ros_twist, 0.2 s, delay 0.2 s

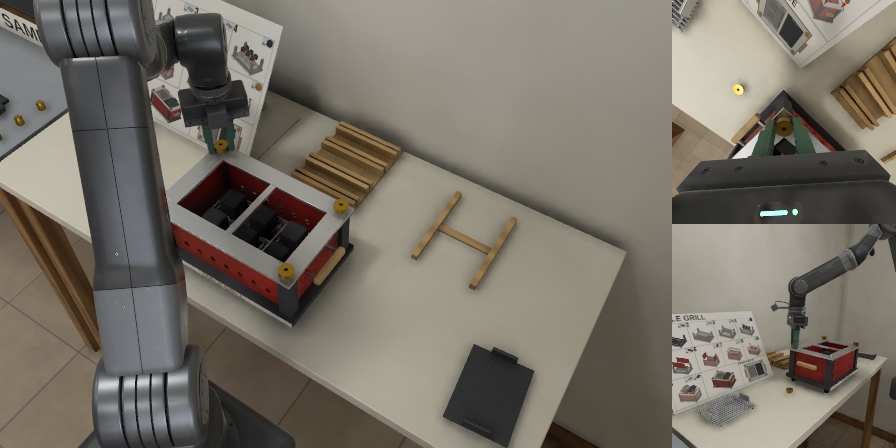R 509 285 154, -1 -1 -100, 76 -65 0, 25. Base. Camera -95 -343 984, 53 33 -78, 55 -84 2

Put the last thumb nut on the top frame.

twist: {linear: {x: 0.000, y: 0.001, z: 0.005}, angular: {x: 0.00, y: 0.00, z: 0.00}}
gripper: {position: 0.044}
cmd_vel: {linear: {x: 0.000, y: 0.000}, angular: {z: 0.00}}
